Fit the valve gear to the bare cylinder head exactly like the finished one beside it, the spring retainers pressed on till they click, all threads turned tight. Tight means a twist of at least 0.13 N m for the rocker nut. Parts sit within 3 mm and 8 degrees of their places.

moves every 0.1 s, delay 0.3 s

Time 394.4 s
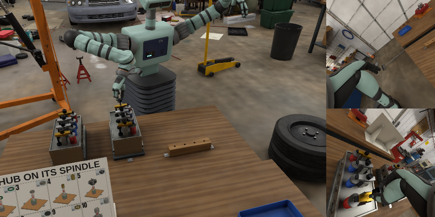C532 R445656521500600500450500414005t514527604i513551606m506538553e387590560 L602573613500600500443500582081t513510603i518411604m503410605e596577689

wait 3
R499499503
R498499504
R498500503
R499502502
R500504502
R500506501
R499506501
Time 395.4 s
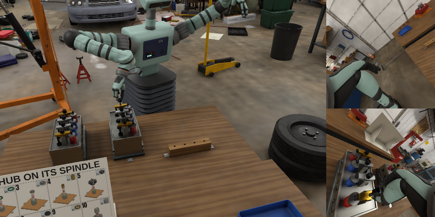C532 R445656521500600500450500414005t514527604i513551606m506538553e387590560 L602573613500600500443500582081t513510603i518411604m503410605e596577689

R499505501500502500500
R499502501500507500500
R500500501500513500500
R500499501500516500500
R500499501500516500500
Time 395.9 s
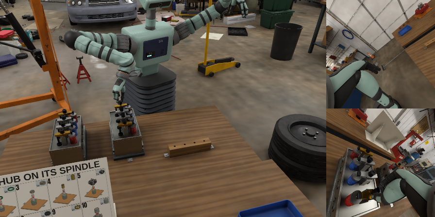C532 R445659522500600500449500414005t514527604i513551606m506538553e388590559 L602573613500600500443500582081t513510603i518411604m503410605e596577689

R500500501500515500500
R499500501500514500500
R499499502500513500500
R500500501500513500500
R500500501500514500500
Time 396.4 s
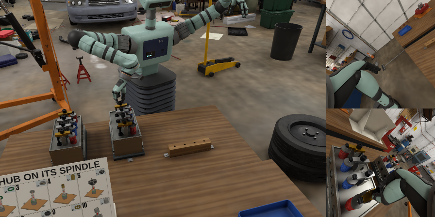C532 R445660522500600500427500431005t513527604i513551606m506538553e394589555 L602573613500600500443500582081t513510603i518411604m503410605e596577689

R499499501500514500500
R500500501500515500500
R500500501500516500500
R500500501500510500500
hold
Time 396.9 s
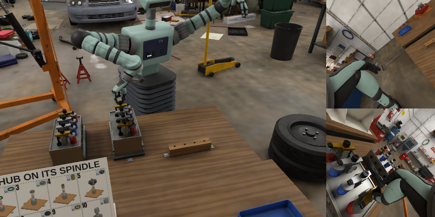C532 R445660522500600500412500453005t513527604i513552606m506538553e399588552 L602573613500600500443500582081t513510603i518411604m503410605e596577689

hold
R499499501500500500500
hold
R500499501
hold
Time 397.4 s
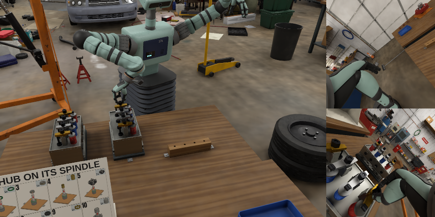C532 R445660522500600500406500467005t513527604i513552606m506538553e402588551 L602573613500600500443500582081t513510603i518411604m503410605e596577689

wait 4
Rt502509497i501489496
R499499501t501504499i500495498
Rt500499500i501500500
Ri501501500
Rt500499500i500502500
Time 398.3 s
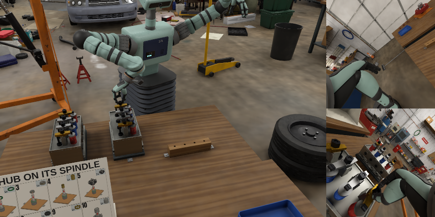C532 R445660522500600500406500467005t513527604i513552606m506538553e402588551 L602573613500600500443500582081t513510603i518411604m503410605e596577689

Rt500498500i500502500
Rt500497500i500503500
Rt500497500i500503500
Rm500499503
Ri499501500m500500505
R500498501t499500500i499500500m500500505
R503498502m500500505
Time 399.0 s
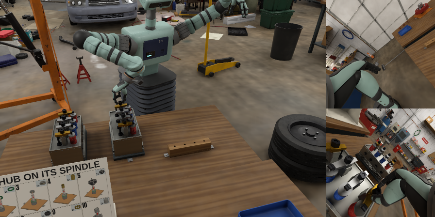C532 R445660522500600500406500467011t513523605i514556606m506538553e402588551 L602573613500600500443500582081t513510603i518411604m503410605e596577689

R507499503m500499504
R505499507
R500499512i500497499m500500502
R491499509
R482498501i501494499
